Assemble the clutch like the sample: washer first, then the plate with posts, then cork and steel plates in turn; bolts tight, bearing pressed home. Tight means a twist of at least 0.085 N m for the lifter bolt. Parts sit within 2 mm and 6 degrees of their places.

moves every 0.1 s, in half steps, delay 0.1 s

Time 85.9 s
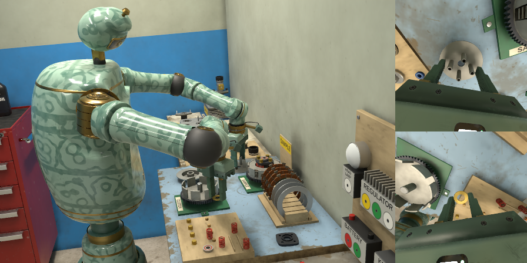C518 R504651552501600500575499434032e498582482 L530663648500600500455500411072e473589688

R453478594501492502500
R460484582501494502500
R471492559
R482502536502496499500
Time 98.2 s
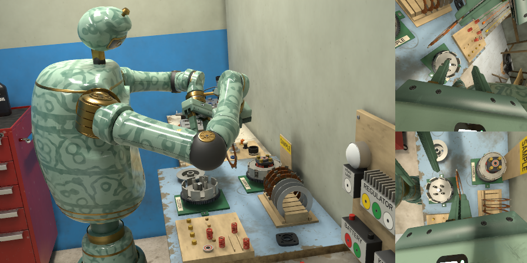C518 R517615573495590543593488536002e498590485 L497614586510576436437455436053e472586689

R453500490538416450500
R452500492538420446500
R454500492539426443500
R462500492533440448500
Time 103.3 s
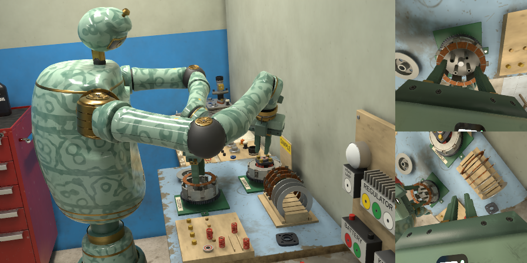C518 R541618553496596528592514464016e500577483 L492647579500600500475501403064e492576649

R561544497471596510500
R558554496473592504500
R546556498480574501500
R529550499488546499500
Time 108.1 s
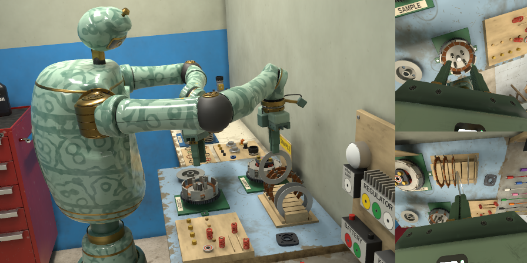C518 R549616550502600499533498406001e504567493 L494631580506597477462481410046e488574665

R447492510516432501500 L516434514453526481500
R444498517523416497500 L512450512463520483500
R441500520530404492500 L509466509471514487500
R442500522531400487500 L504478505483508493500
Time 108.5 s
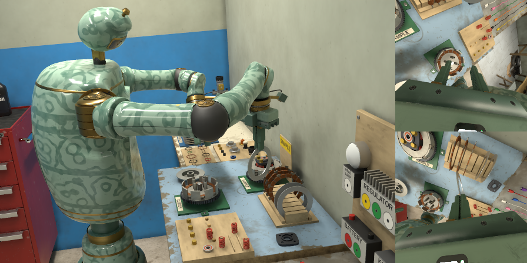C518 R537615552500600510573507432001e501571485 L497618584509583445442459429046e477583684

R444500523531402482500 L504488503491504495500
R444500523533404477500 L503494501495502498500
R444500523535406472500
R446500522534408465500
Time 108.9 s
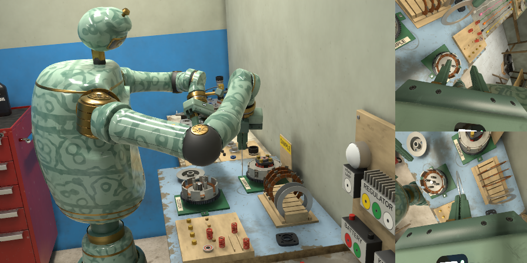C518 R525615558496595532600503502001e496583477 L498614585510577437437455436046e473586688

R447500524536412460500
R447498524538414455500e464570486
R447498524538418450500
R447500524538420446500
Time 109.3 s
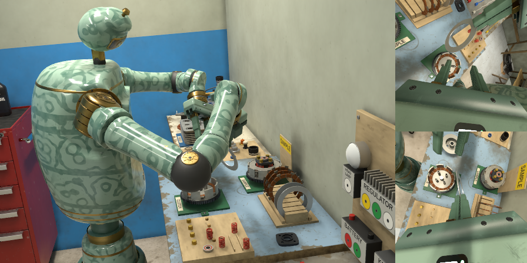C518 R513615563494584554572467561001e489597473 L498614585510577437438455436046e473586688

R451498522537426444500
R458498518533440448500
R467498514526456458500
R478500511517472472500
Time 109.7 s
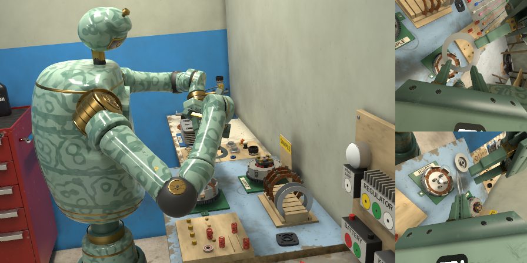C518 R503615568491571570512431571001e480611472 L498614585510577437438455436046e473586688

R487500506510484484500
R495498503505492493500
hold
hold
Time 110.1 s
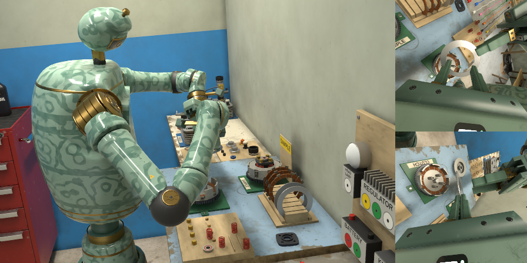C518 R500615570490565575491424565001e476615473 L498614585510577437438455436046e473586688

hold
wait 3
L499510494
L501522484
L503528479
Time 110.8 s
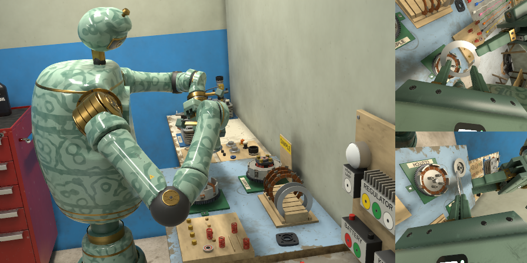C518 R500615570490565575491424565001e476615473 L498615584510577437437455436046e474587687

L503528479500502500500
L501520484
L500512491
L500506496
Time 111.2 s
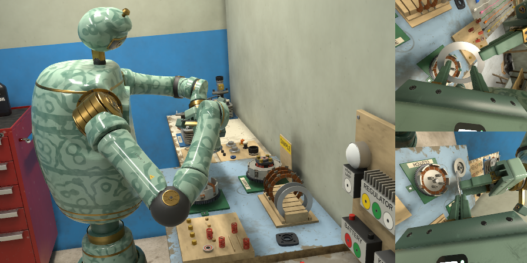C518 R500615570490565575491424565001e476615473 L499621580509577437437455437046e475591683

L499502498500500500513
hold
hold
R498500501
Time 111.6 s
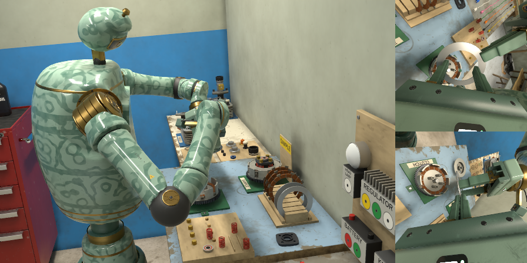C518 R500615570490565575491424565001e476615473 L499622579509577437437455437057e476592683

hold
hold
R498500501500500500515
hold
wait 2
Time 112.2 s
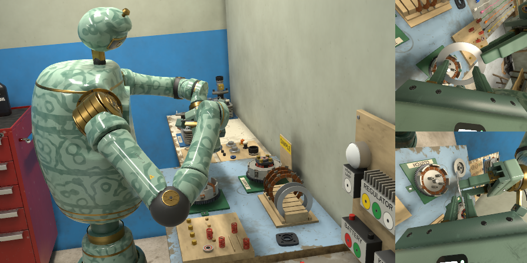C518 R499615570490565575491424565016e476615473 L499622579509577437437455437057e476591683

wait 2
R501492493
R501482479
R506474468497502504500e498478479 L497502499504494505500
R515468462494508510500 L495510498512486510500
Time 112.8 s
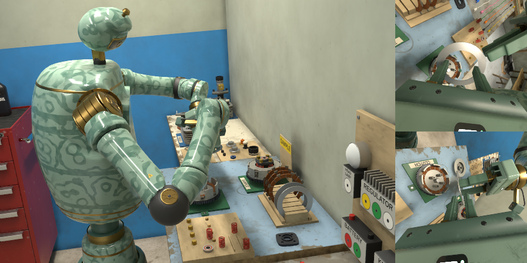C518 R500613567490566575492424565016e476614471 L499622579509577437438455436057e476591683

R529474468486526525500 L490522498523476520500
R548490483474548546500 L484536499535464530500
R558502496466564559500 L484544499544452530500
R561508506465572560500 L482548500547448528500
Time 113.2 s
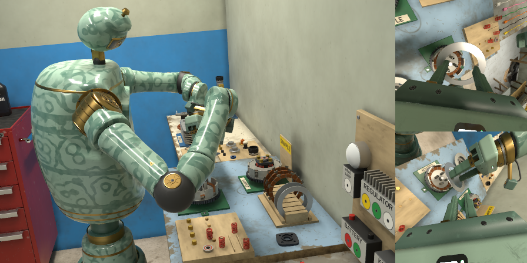C518 R508609562491573567529437572016e480604468 L497628579507590456462462416057e481585676

R561512510465576555500 L482550500545448523500
R560516513466580553500 L482554500544448516500
R558518514466584548500 L485550501537456511500
R559518516466586544500e543460550 L489540501523470506500
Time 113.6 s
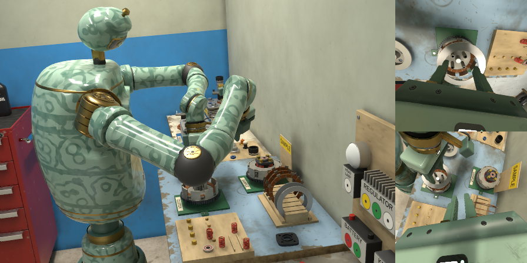C518 R520612563492584553580473554016e492592475 L493639579503599487498487401057e490574657

R560518517468588538500 L494530501513484503500
R558520518468590534500 L496520502505494502500
R558522518468592529500 L496512500503498501500
R558524518469594524500 L497504499
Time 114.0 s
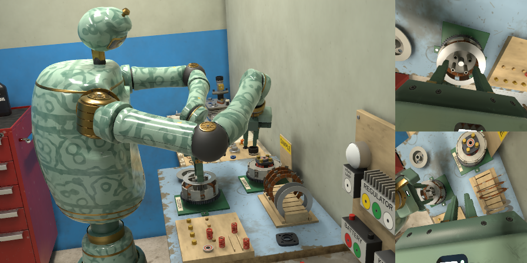C518 R535616566495594532598510484016e501582486 L492646579501600500513500401057e492574649

R558528518469596519500
R558532518472596516500
R556538519474594511500
R554548518474592506500
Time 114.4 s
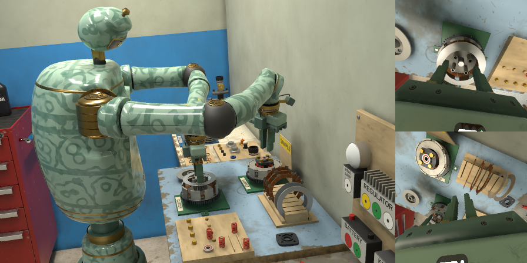C518 R549623569498599513560511421016e507574502 L492647579501600500514500401057e492574648

R543550515479574502500
R527546509487548497500
R512540505494526496500
R504528503497512499500
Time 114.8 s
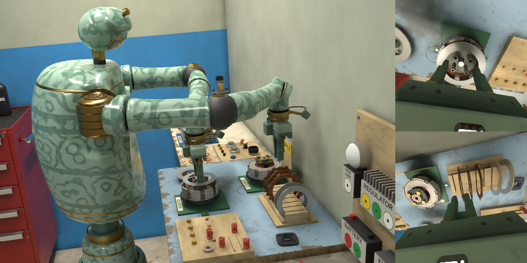C518 R557633571500600499516499401016e509573517 L492647579501600500513500401057e492574648

R499514503
hold
R498502501
hold
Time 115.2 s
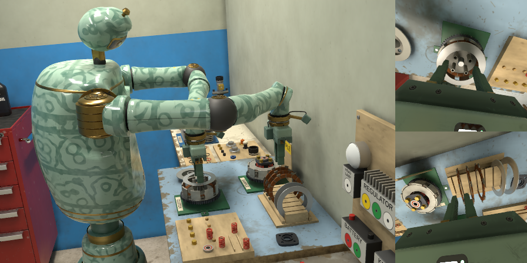C518 R558635572500600498513498401016e509575519 L492647579501600500513500401057e492574648

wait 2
L498500501
R499502498 L498504501
R499506498 L500506500
R501508497 L500508500498500501500
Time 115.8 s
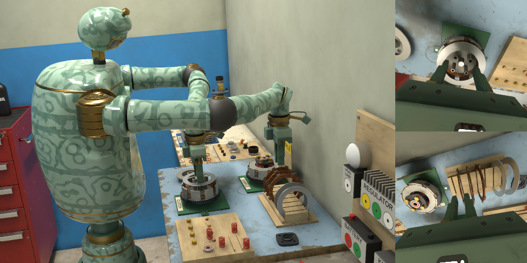C518 R558636571500600498513498401016e509575519 L492647579501600500513500401057e492574648

R502508499 L497508499
R500508500 L497508499
R500508500 L498510501
R499508498 L498510501
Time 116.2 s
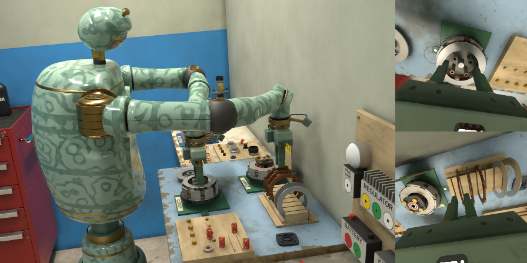C518 R558638571500600498513498401016e509577519 L492649579501600499513499401057e491576649

R498508501 L500508500e498514501
R498510501 L500508500
R499508498 L498508501
R499506498 L497510499
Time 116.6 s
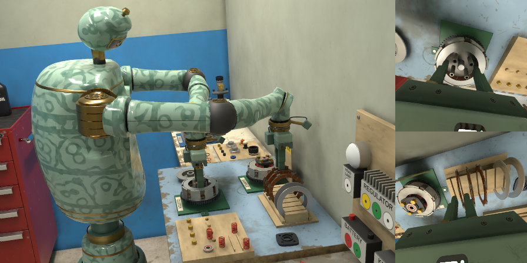C518 R558640571500600498513498401016e509578520 L492652579501600500513499401057e491579649

R500504500 L499510498
L500508500
R498498501500500500484 L498508501
L498510501
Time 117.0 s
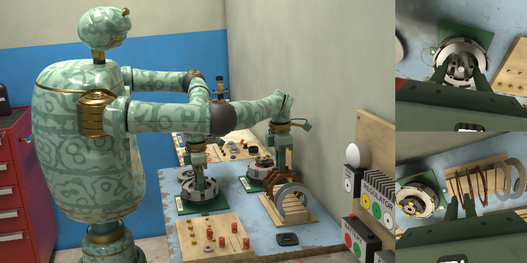C518 R558641571500600498513498401016e509579520 L492654579501600500513499401057e491580649

L499508498
L499506498
L498504501
hold
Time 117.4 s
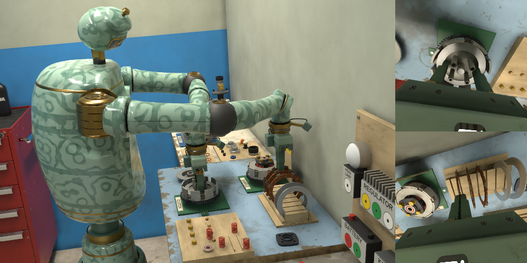C518 R558641571500600498513498401002e509578520 L492656579501600500514499401057e491582648

hold
L500498500500500500490
hold
hold
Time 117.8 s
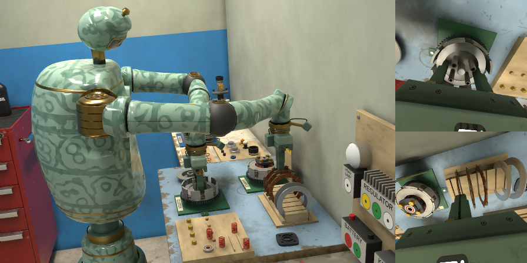C518 R558641571500600498513498401002e509578520 L492656579501600500513499401052e491582648

hold
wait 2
R498482501 L499484498
R497458499 L500464500
R492426497500496500500 L498442501
